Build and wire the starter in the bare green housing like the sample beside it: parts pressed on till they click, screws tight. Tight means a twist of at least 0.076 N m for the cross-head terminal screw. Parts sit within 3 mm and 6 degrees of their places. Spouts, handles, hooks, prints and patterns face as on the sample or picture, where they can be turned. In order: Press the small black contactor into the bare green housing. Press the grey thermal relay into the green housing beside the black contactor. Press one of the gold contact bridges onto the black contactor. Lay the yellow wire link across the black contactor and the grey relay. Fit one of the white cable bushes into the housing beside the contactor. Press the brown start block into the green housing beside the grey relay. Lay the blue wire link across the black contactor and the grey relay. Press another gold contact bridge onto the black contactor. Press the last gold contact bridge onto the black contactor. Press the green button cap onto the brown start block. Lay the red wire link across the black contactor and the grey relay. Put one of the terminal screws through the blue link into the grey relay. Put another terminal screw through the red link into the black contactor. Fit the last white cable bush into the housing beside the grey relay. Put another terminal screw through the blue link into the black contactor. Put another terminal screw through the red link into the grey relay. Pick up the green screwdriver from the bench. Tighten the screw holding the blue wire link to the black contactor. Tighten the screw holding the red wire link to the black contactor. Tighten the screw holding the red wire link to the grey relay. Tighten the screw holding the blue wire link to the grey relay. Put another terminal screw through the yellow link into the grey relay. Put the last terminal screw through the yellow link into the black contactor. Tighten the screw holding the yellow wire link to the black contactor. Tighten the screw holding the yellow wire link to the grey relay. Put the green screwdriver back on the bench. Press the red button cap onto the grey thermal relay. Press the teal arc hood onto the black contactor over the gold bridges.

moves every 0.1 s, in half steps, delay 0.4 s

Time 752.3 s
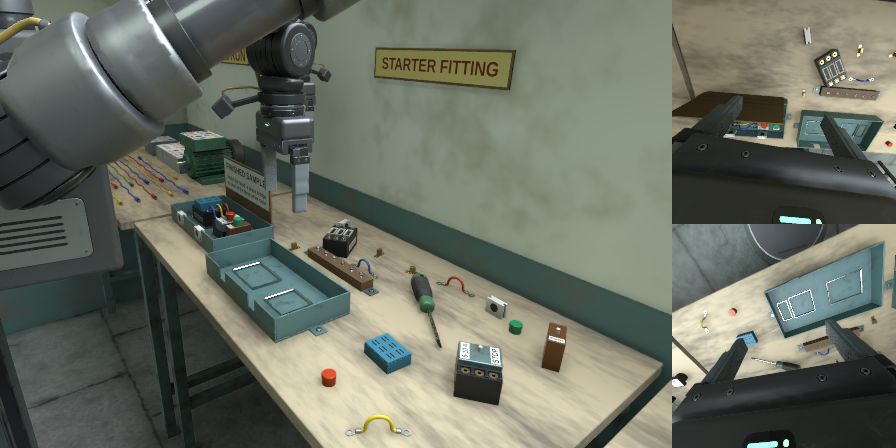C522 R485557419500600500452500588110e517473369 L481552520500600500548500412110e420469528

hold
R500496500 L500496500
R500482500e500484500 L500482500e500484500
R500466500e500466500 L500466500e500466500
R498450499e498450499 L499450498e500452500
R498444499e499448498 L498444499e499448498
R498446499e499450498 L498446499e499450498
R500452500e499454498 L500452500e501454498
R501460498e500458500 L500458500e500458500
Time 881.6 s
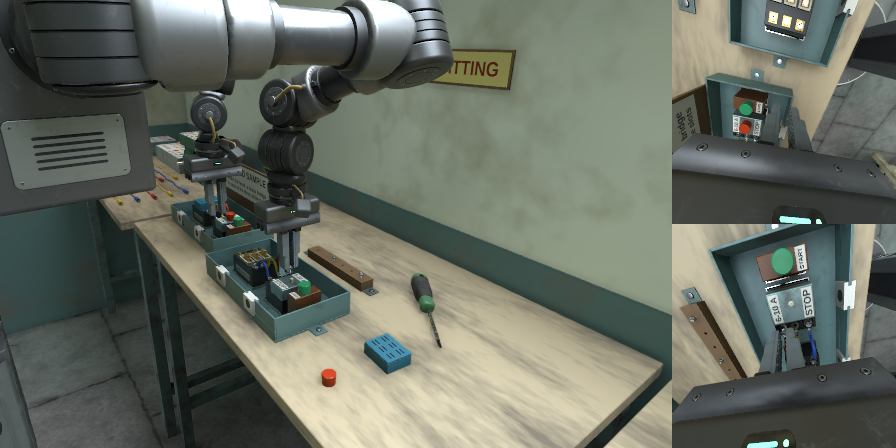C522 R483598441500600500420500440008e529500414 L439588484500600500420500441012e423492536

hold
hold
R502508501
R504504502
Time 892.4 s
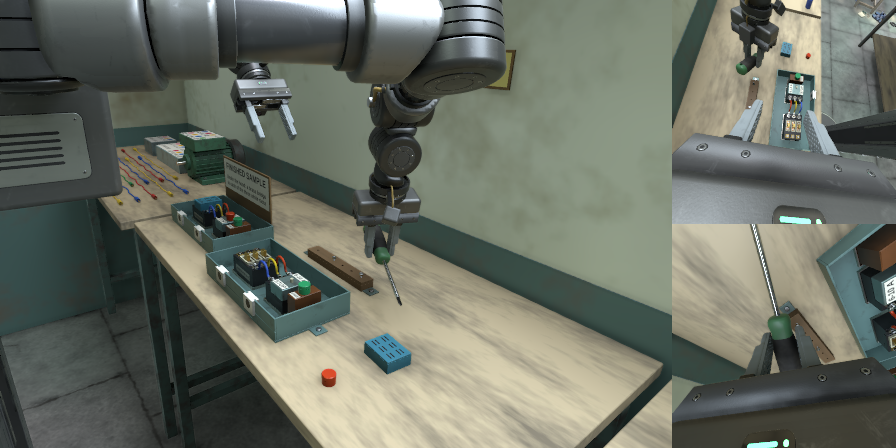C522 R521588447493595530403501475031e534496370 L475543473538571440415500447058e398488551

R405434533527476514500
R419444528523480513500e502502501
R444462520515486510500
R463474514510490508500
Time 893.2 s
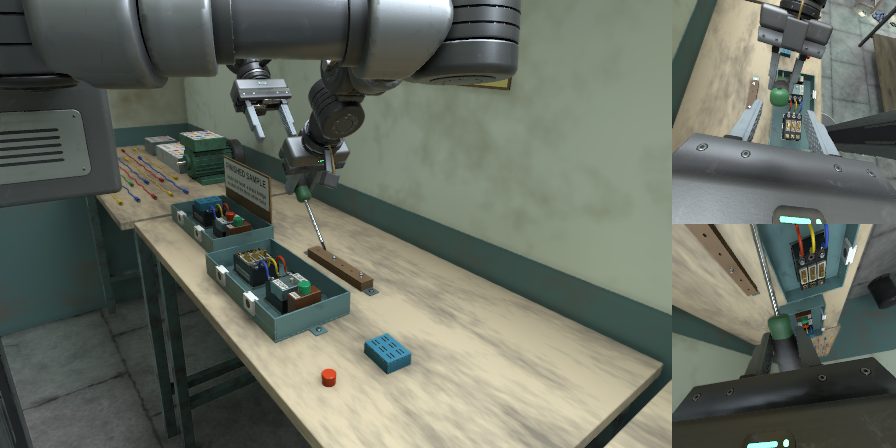C522 R485564460466576555415500447031e534496367 L475543473538571440415500447058e398488551

R501500498
hold
L502506494
L510518485
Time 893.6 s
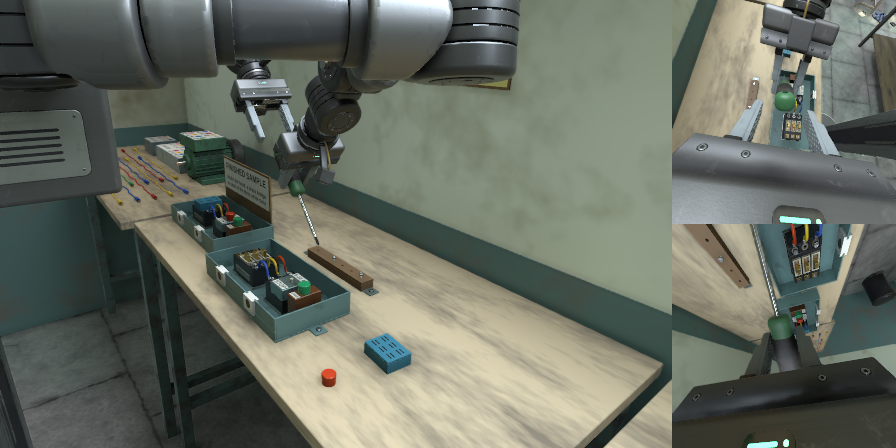C522 R483563461464575556416500446031e534497367 L475543473538571440415500447058e398488551

L517534472
L525548460
L528552455
L525544460
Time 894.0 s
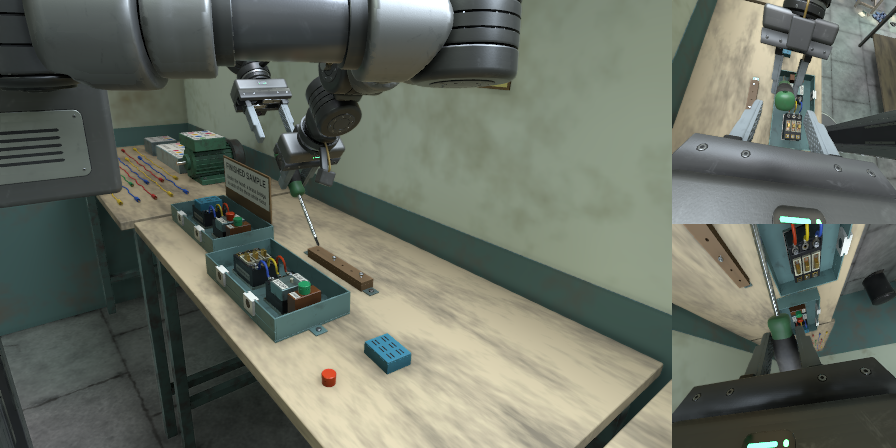C522 R483563461464574556416500446031e534497366 L476544473538571440416500447058e400489551

L517532472
L508520484
L505510491
hold
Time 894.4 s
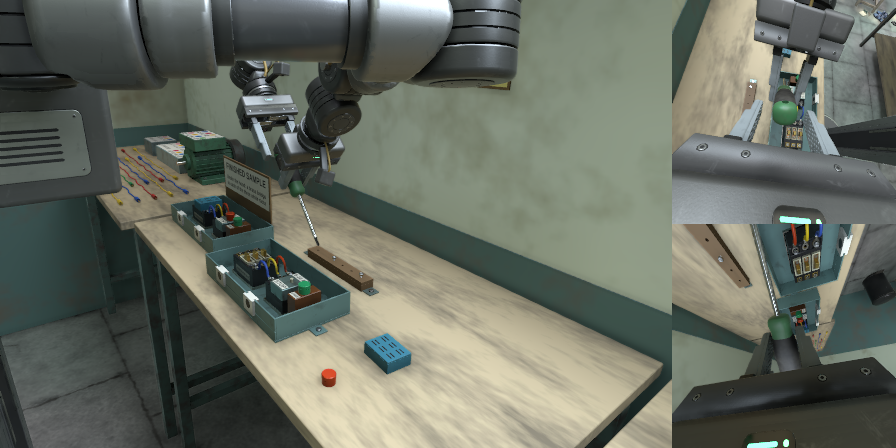C522 R484563461464575556416500446031e534497366 L481553465537571440415500447058e410495547

hold
hold
L498500499500500500460
L498500499500500500460
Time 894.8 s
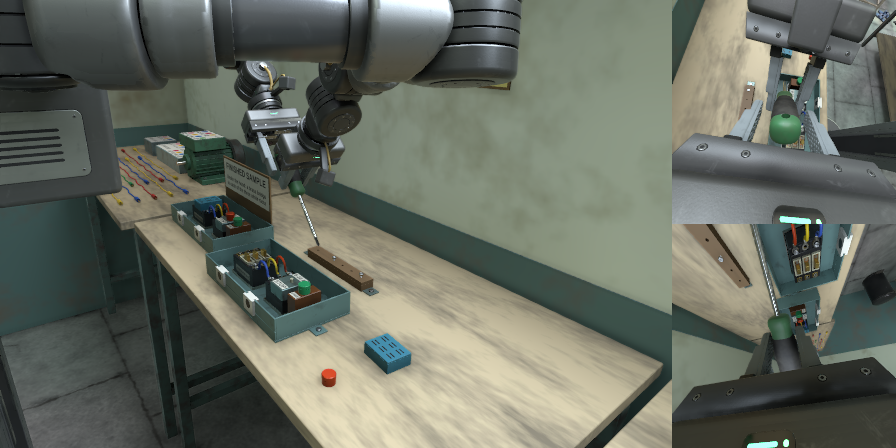C522 R483563461464575556416500446031e534497366 L483557462538571440416500447058e412498546

L498500499500500500460
L500498500500500500460
L500498500500500500461
hold
R498500499500500500523
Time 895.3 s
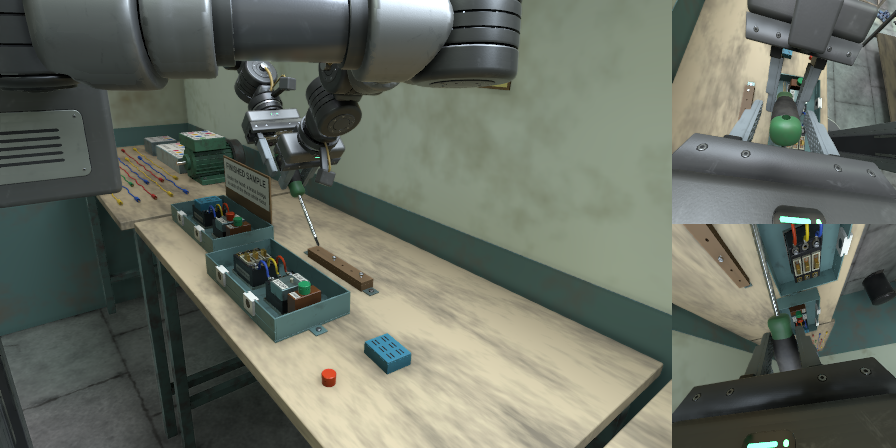C522 R483563461464574556416500446031e534497366 L483557462538571440416500446046e412498546

hold
hold
hold
hold
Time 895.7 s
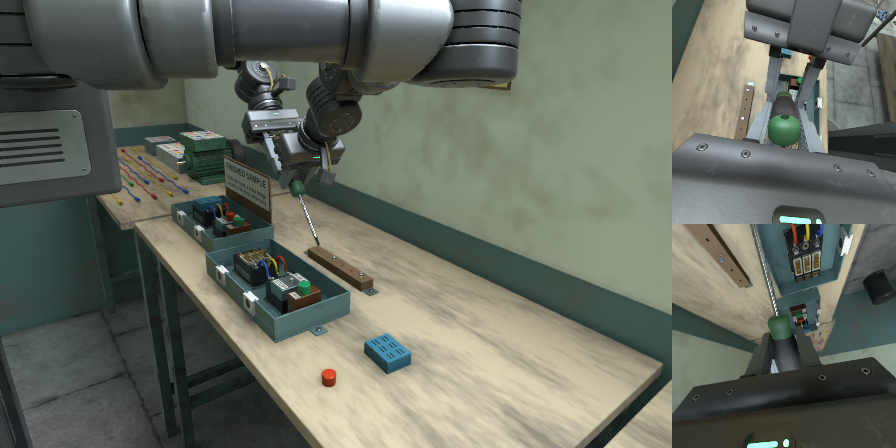C522 R484563461464574556415500447031e534497366 L482557462537571440415500447034e412498546

hold
R505490493
R512472479
R521458467
R522452463
R517462470498498499500
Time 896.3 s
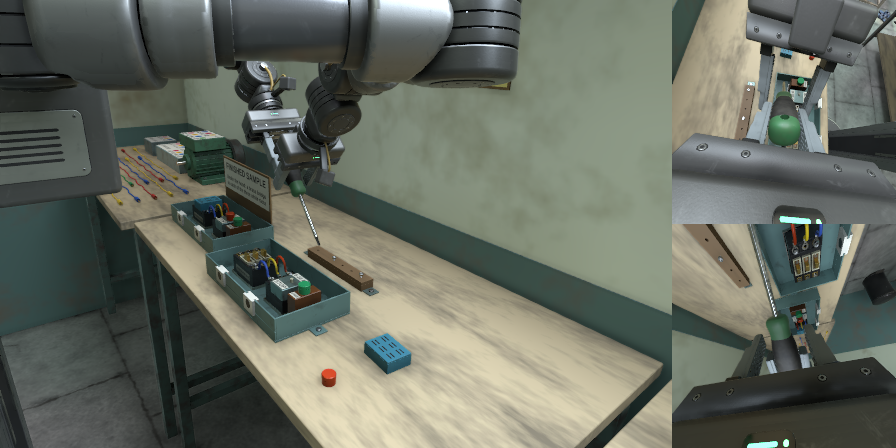C522 R483563460464574556416500446054e534497366 L483557462538571441416500446034e412498546

R508480484
R501494496
L499500502
hold
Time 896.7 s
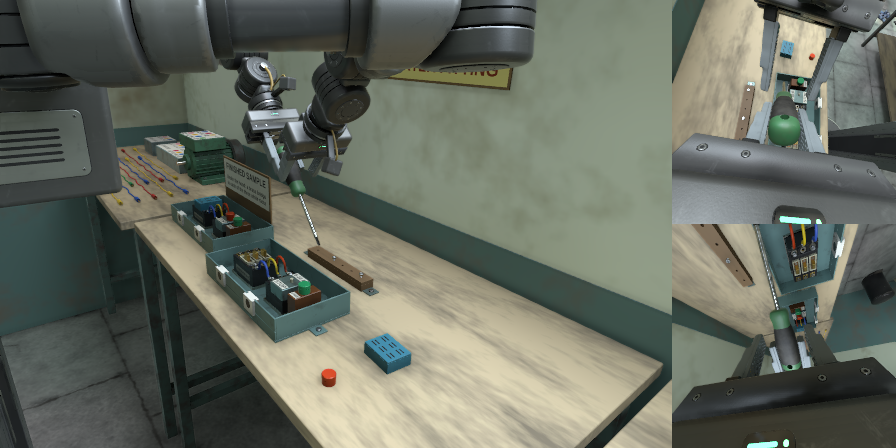C522 R487555455464574557415500447054e535491358 L483557462538571440416500446034e412498546

R502500501
R513506499497500497500
R529514498491500495500 L498498499502498501500
R557526496481498489500e497474520 L495496496507494505500
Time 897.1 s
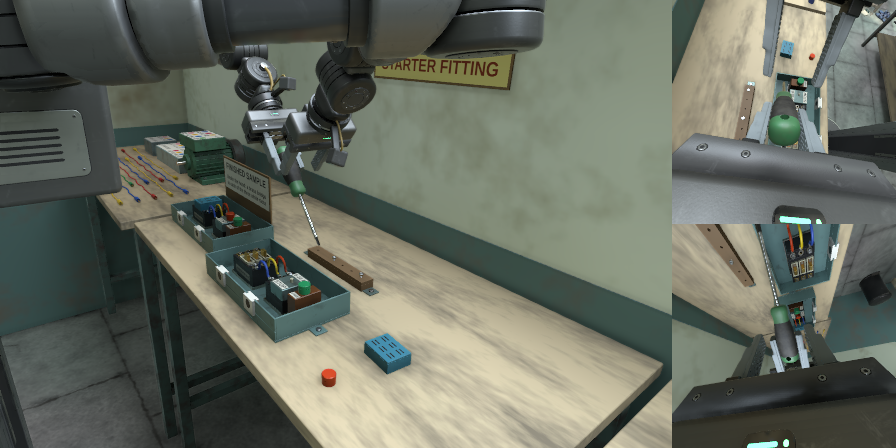C522 R488553453464575555416500446054e535490358 L483557462538571440416500446034e412498546

R584540493473498481500e493466536 L487492489515486510500
R610550490465496474500e487460557 L474484478530472524500e571412454
R627556485459496472500e482462577 L461474466542460537500e608362410
R637558483456496469500 L450468458551450551500
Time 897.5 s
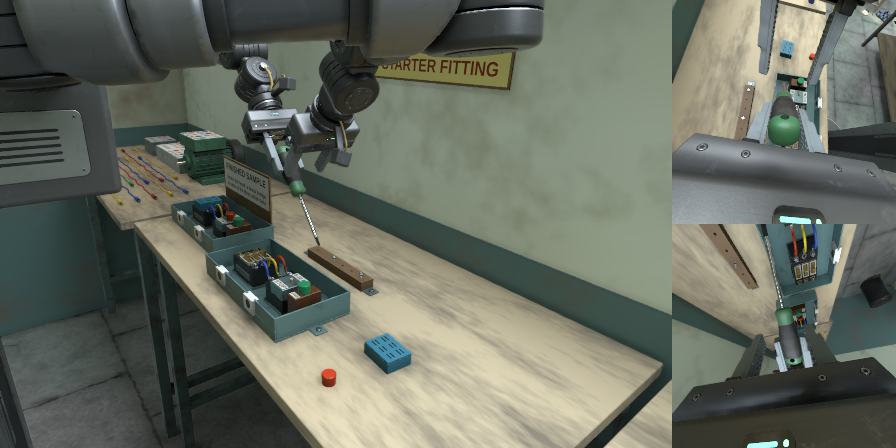C522 R492555453466578552416500446054e535488359 L482557462538572442416500446034e413496546

R635558482456496469500 L442468455553446558500
R623552484460496470500 L444478460544450555500
R604542490465496474500 L454492470533460544500
R574530496475496480500 L468514484517474530500
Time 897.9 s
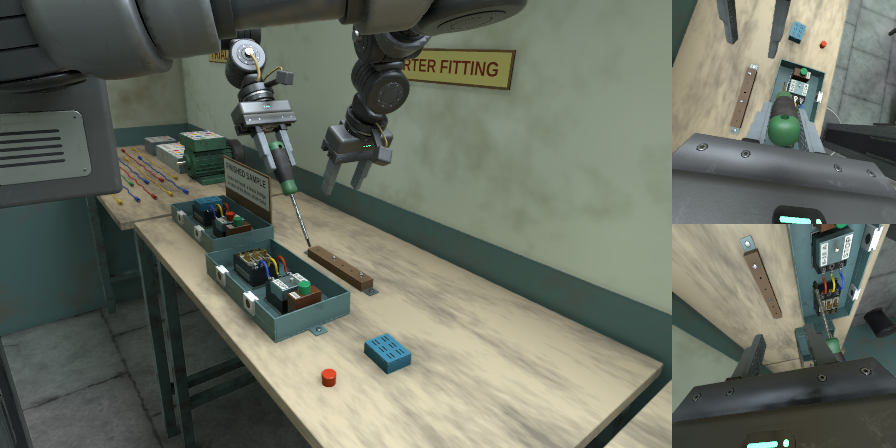C522 R514565451479593530418500443054e532481373 L477554457532588466429499429034e432474530

R547520500484498486500 L483532494507486515500
R524510498 L494540498
R509504499497500497500 L499536497
R503500497 L499526497
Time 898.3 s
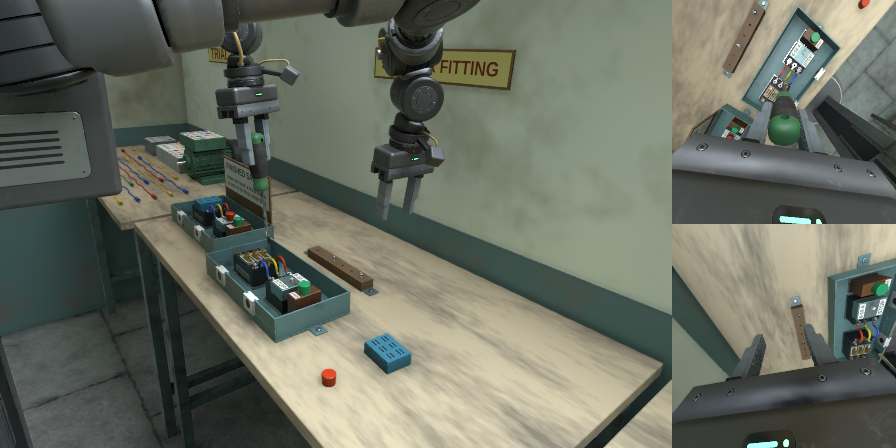C522 R537575448495600506419499441054e525481391 L467551450505600499454501411034e446460504

L499516497
hold
hold
hold
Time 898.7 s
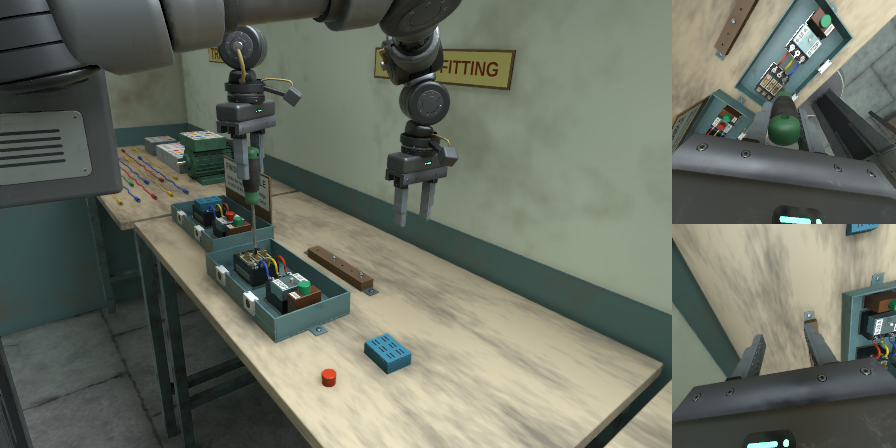C522 R541577448499600500420500440054e524482394 L466558449500600500458500409034e449465503

hold
L498506499502504501500
L497514501502508501500e504502495
L497518501500510500500
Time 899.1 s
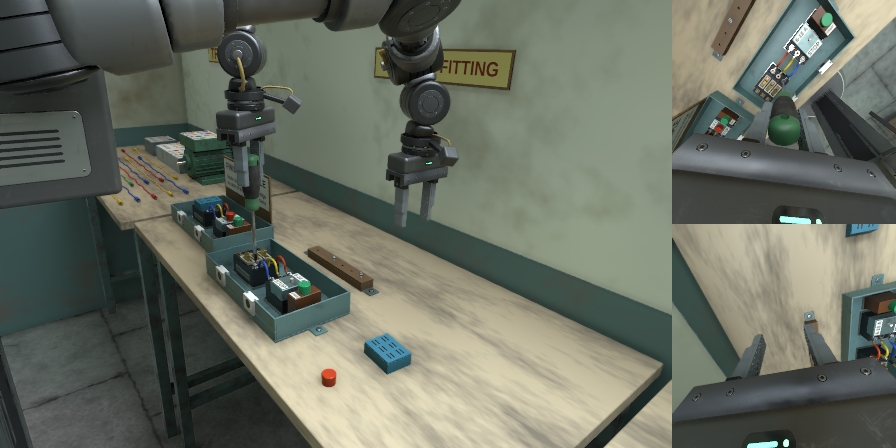C522 R541577448500600500420500441054e524482394 L466559449500600500458500409034e450466503

L498516499500518500500
L498512499500554500500
L498512499500594500500
L499512502499618502500e499498497
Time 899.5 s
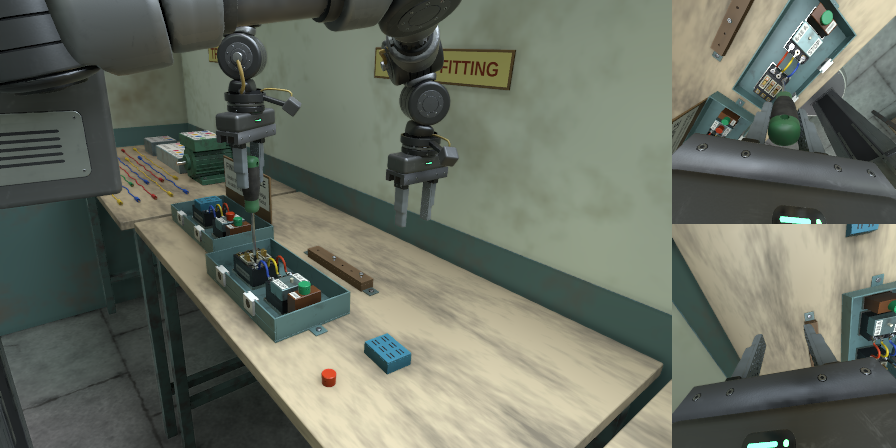C522 R541577448500600500420500441054e524482394 L465561449500600501455501411034e450467502

L501512503499624502500
L502512501499626502500
L500512500500626500500
L500512500500626500500e501498496
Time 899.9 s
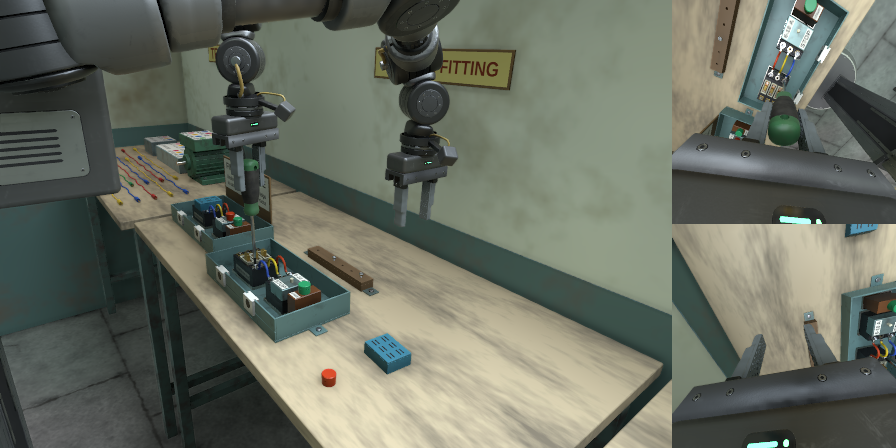C522 R541576448500600501420500441054e524482394 L465562449501600501421501438034e450466502

L500512500499626502500e500492494
L500512500499626502500
L500512500499628502500
L500512500499626502500
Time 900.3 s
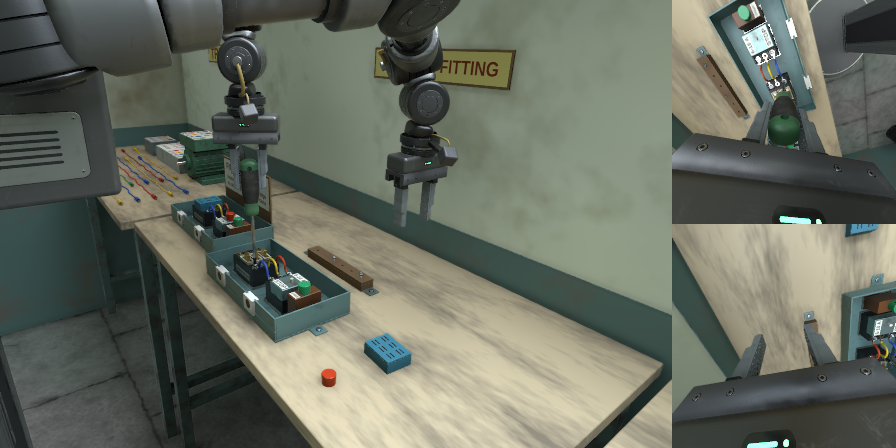C522 R541576448500600500420500441054e524482394 L465562449501600500402500519034e450464501

L500512500499626502500
L498512499499626502500e502498494
L498512499499626502500e501494492
L498512499499624502500e502498494
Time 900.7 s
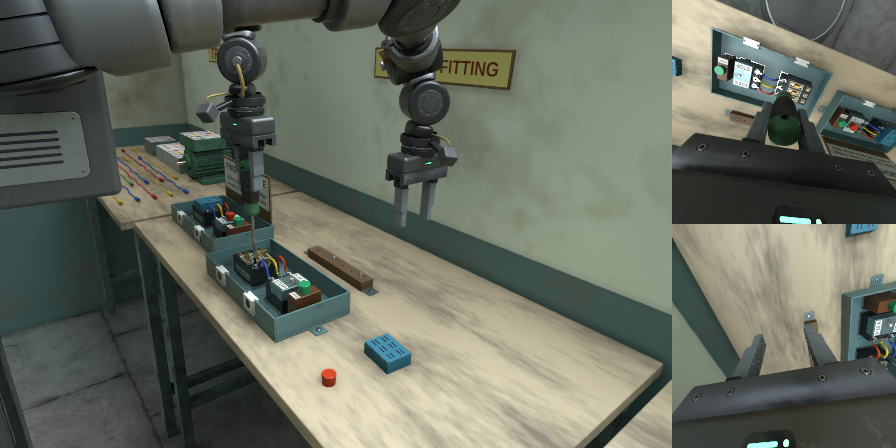C522 R541576448500600501420500441054e524482394 L465562449500600500449500586034e450462500

L498512499499628502500e503498493
L498512499499628502500e502498494
L498512499499626502500e502500494
L498512499499626502500e502500494
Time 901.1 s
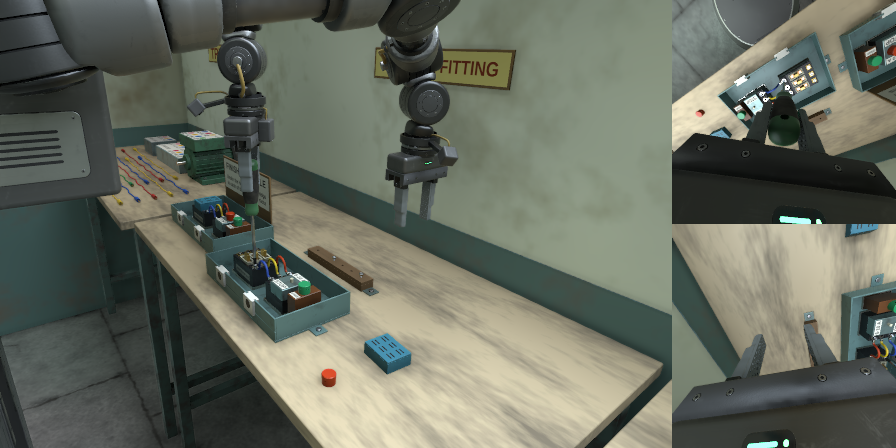C522 R541576448500600500420500441054e524482394 L465562449500600501531499595034e449460499

L499512502499626502500e502500494
L499512502499626502500e502500494
L499512502501626503500e502500494
L498512499501628503500e503500491
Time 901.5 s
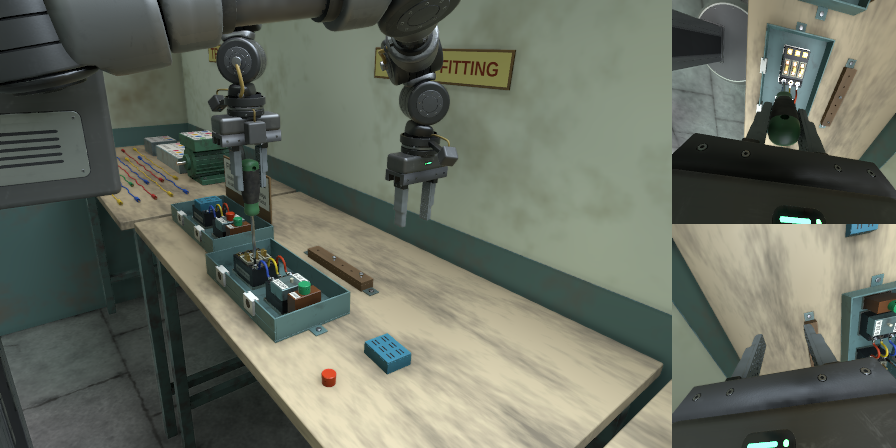C522 R541576448500600500420500441054e524482394 L465562449501600501592499539034e449458497

L497512501501626503500e503498491
L499512502499626502500e502500494
L499510502499616502500e500496494
L499504502499560502500
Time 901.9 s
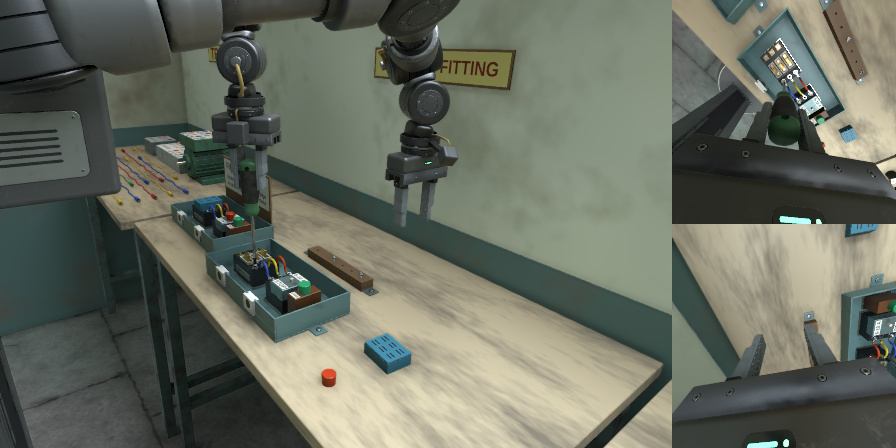C522 R541576448500600500420500441054e524482394 L465562449500600501590500456034e449456496

L500496500500494500500
L498494499500432500500
L498494499500400500500
L498498499500382500500
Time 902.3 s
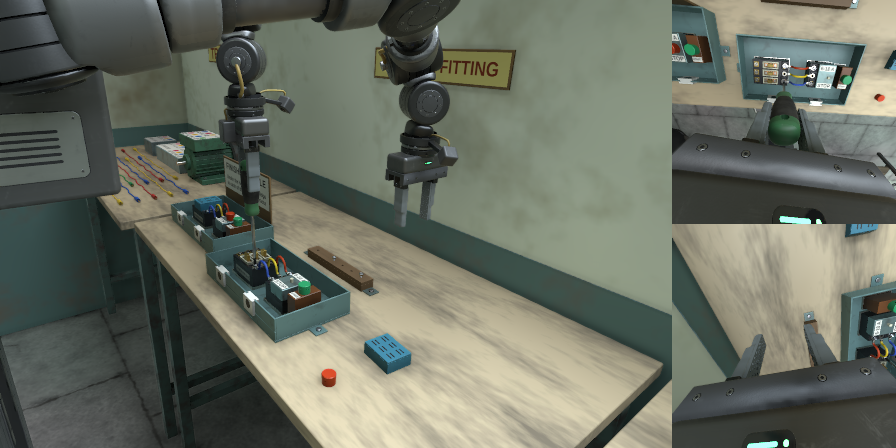C522 R541576448500600500420500441054e524482394 L465562449500600500532500405034e448454495

L501498498500380500500e502508505
L500498500500378500500
L500500500498378499500
L500500500499378497500e502508507
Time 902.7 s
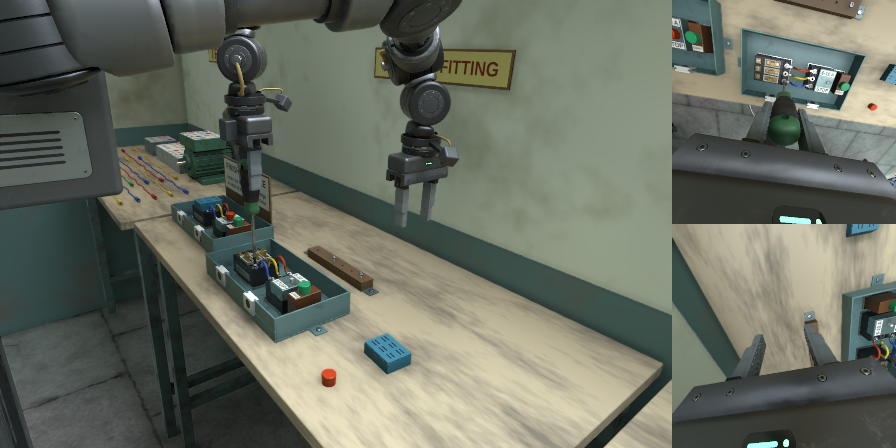C522 R541576448500600500420500441054e524482394 L465561449500600500571500430034e448455496

L500500500501378498500
L500498500500378500500
L500500500500380500500
L499500502500380500500e500508506
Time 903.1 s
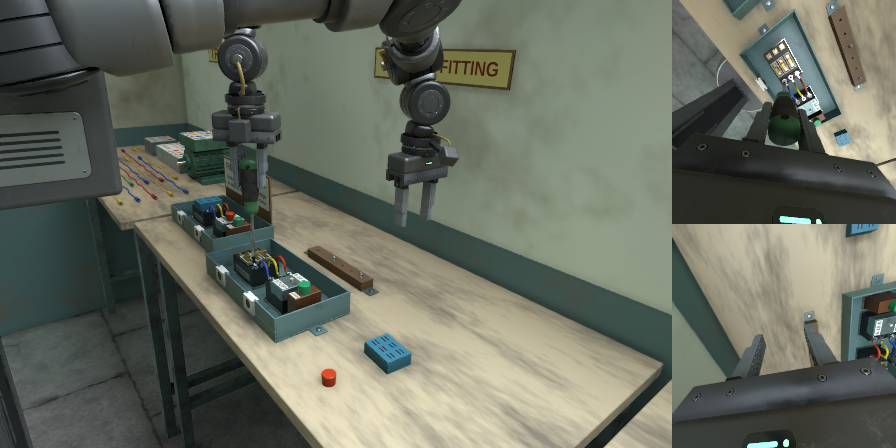C522 R541576448500600500420500441054e524482394 L465561449500600500600500505034e448457498

L500500500500378500500
L498498499501380498500
L498498499501378498500e502508505
L498500499501380498500
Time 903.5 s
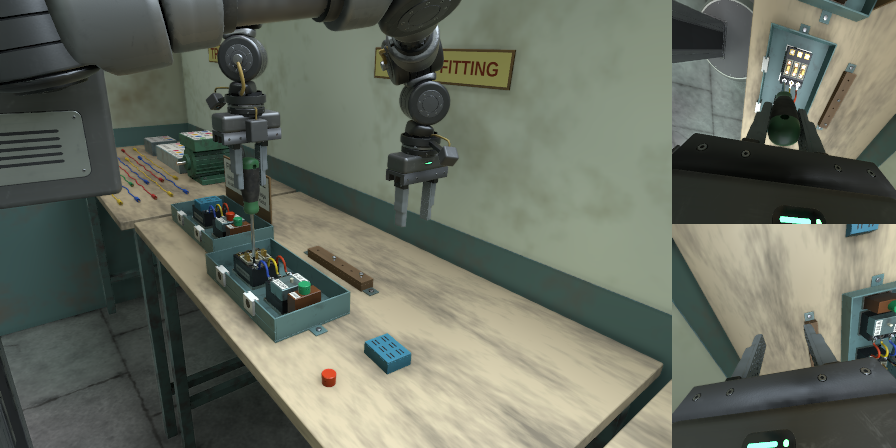C522 R541576448500600500420500441054e524482394 L465561449500600500564500577034e449459499

L500500500498380499500e500508504
L500500500498378499500
L500498500500378500500
L500500500500378500500
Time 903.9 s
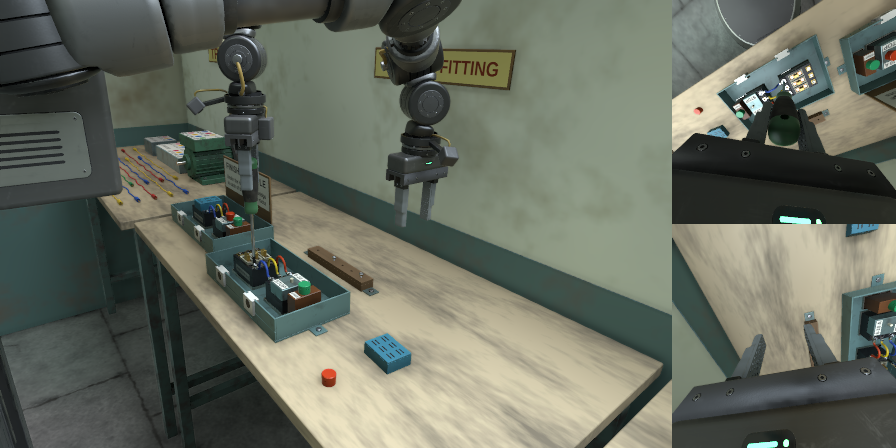C522 R541576448500600500420500441054e524482394 L465561449500600500487500599034e449461500

L500500500500380500500e501506503
L498500499500380500500
L498498499500378500500
L498498499500380500500
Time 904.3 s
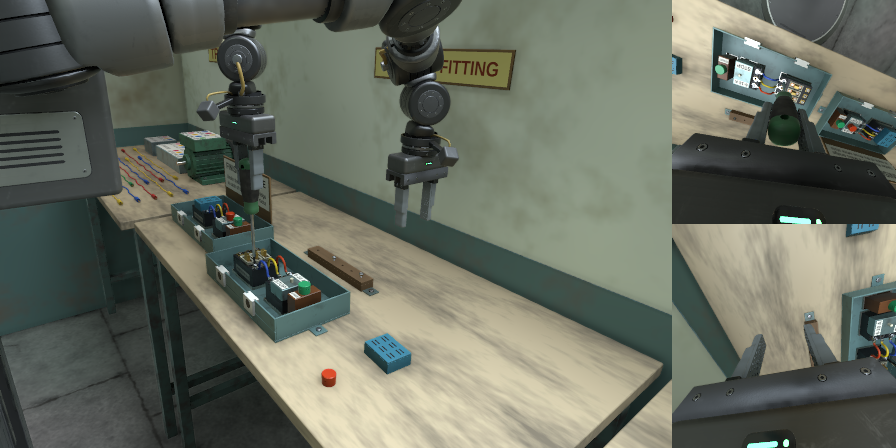C522 R541577448500600500420500441054e524482394 L465561449500600500418500557034e450463501

L500500500501378498500e502504501
L500500500501378498500
L500500500500388500500
L498508499498424499500
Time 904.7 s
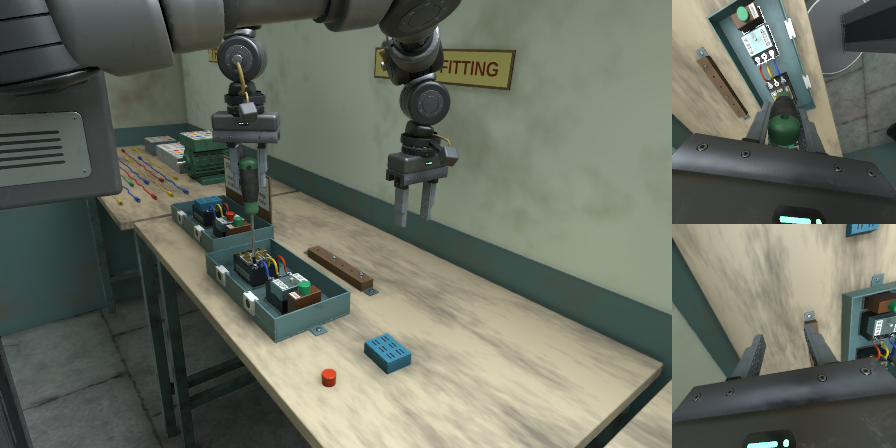C522 R541576448500600500420500441054e524482394 L465561449500600500402500478034e450465502

L498516499
L498514499500494500500
hold
hold
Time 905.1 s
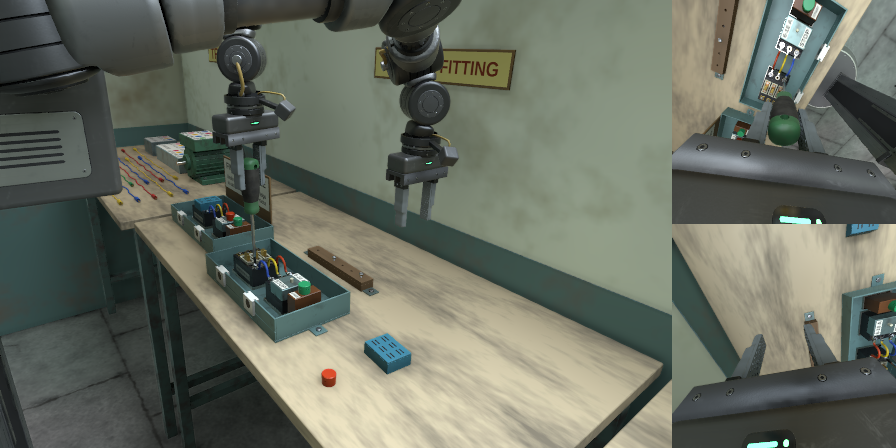C522 R541576448500600500420500441054e524482394 L465561449500600501446500416034e450467502

hold
L499512502
L499512502499526502500
L499512502499572502500
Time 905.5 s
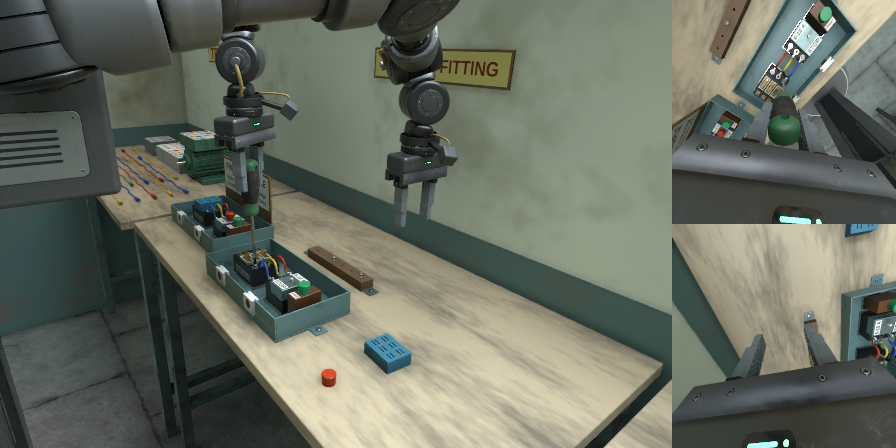C522 R541576448500600501420500441054e524482394 L465562449501600501453501412034e451467502

L499512502500610500500e500500500
L499512502499626502500e499494497
L500512500499628502500e500494496
L500512500499628502500e501498496
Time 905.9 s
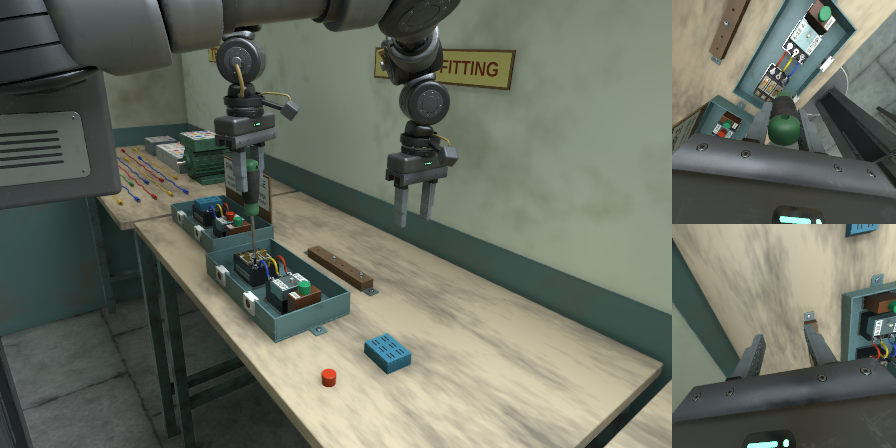C522 R541576448500600500420500441054e524482394 L465562449501600501444501417034e451467502

L500512500499630502500e501500496
L500512500499630502500e501498496
L498512499499628502500e501500496
L498512499499628502500e503502499
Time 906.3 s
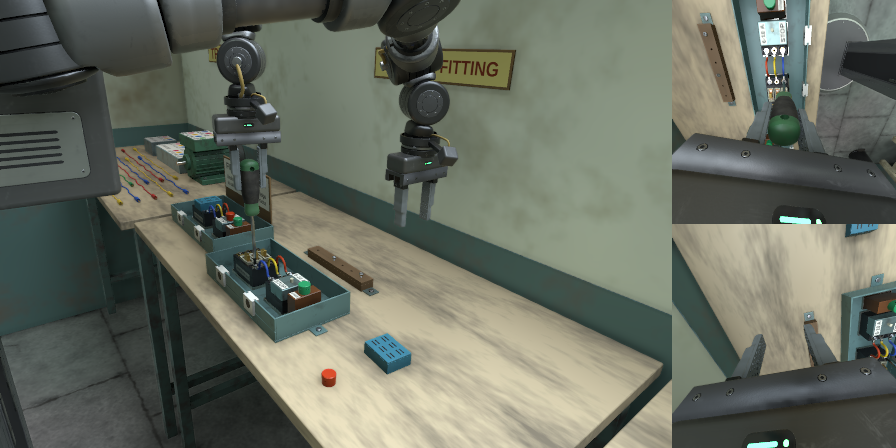C522 R541576448500600500420500441054e524482394 L465562449500600500401501484034e450465501

L498512499499628502500e501500496
L498512499499628502500e502498494
L498512499499626502500e502498494
L498512499499628504500e502500494
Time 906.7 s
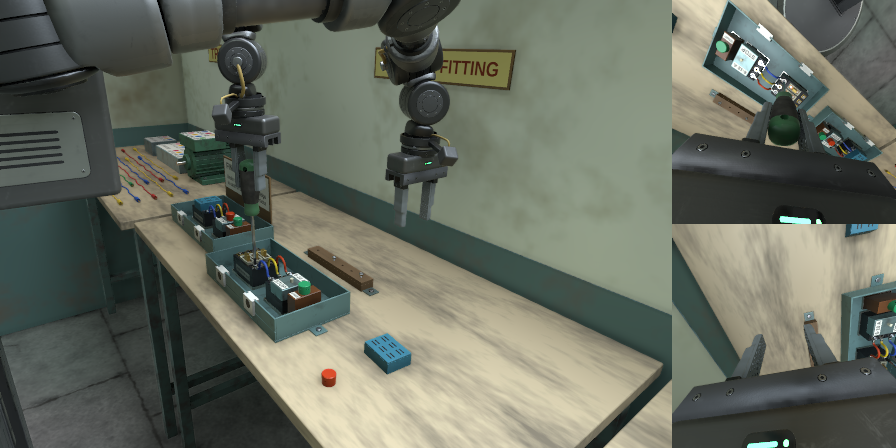C522 R541576448500600500420500441054e524482394 L465562449500600500424500565034e450463500

L498512499499630504500e503498493
L498514499499630504500e503498493
L498514499499628502500
L498514499499628502500
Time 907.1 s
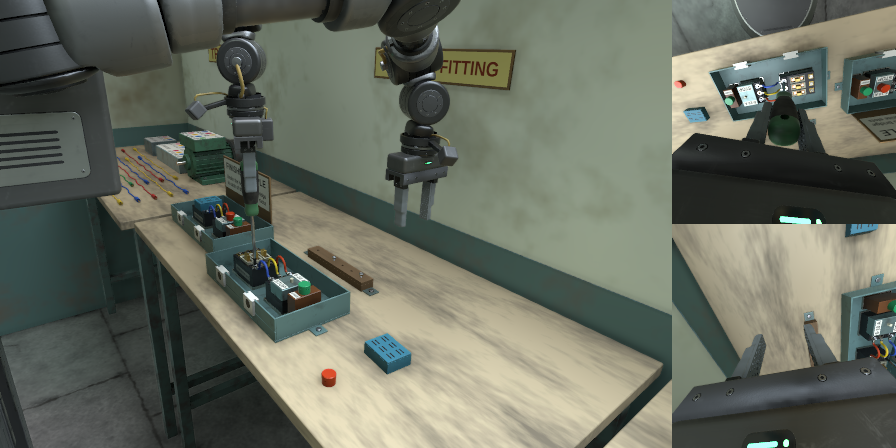C522 R541576448500600500420500441054e524482394 L465562449501600501498499600034e449461499

L497514501499628504500
L497514501500630504500e503498491
L497514501501628503500e502496488
L497514501501628503500e502496488
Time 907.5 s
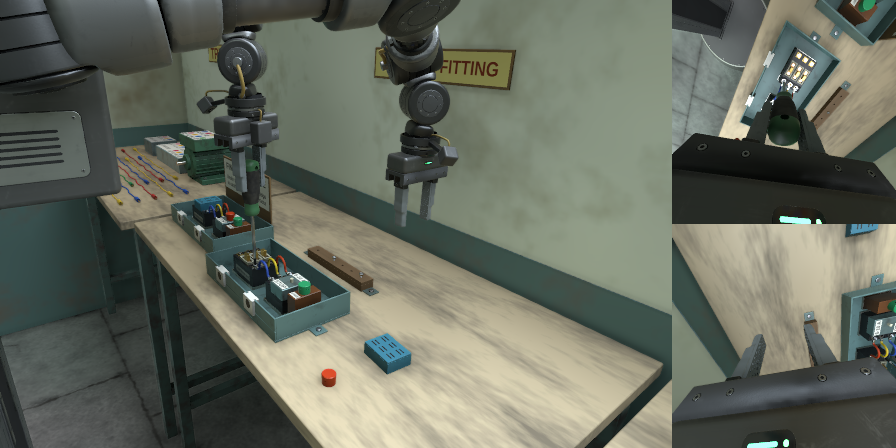C522 R541576448500600500420500441054e524482394 L465562449501600501575499567034e449458497

L497514501501628503500e503498491
L499514502501630503500e503498491
L499514502501630503500e505502493
L499514502501630503500e503500493
